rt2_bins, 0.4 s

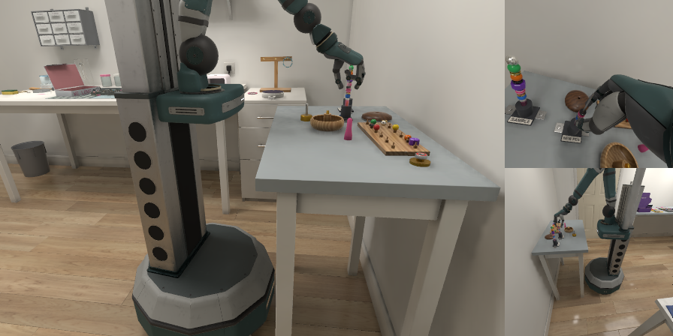R 497 137 909, 8 33 -94, 98 -18 2, 19, tips 15 23 124, 15 70 125, 7 44 72. Base. Camera 477 -845 1033, -27 88 -39, 96 28 -3

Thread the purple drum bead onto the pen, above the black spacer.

0 132 88 133 126 127 109 209 128 129 128 128 128 128 128 128 129 128 128 128
